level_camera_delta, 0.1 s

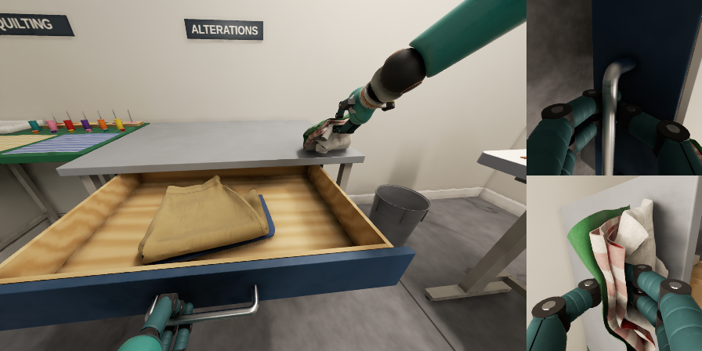R 238 121 566, -8 57 82, 5 82 -57, 3, tips 0 -11 146, 12 9 148, -12 9 148. L -130 314 138, -9 52 85, -4 -85 52, 0, tips 0 1 142, 12 -2 145, -12 -1 145. Base. Head -6 29. Camera 991, 0 48 88, 100 0 0

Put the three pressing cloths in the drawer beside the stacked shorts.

R499485501489500499497t500517492i500487494m500486494 L500500498500500500500t500481487i500515492m500517491 B500500500
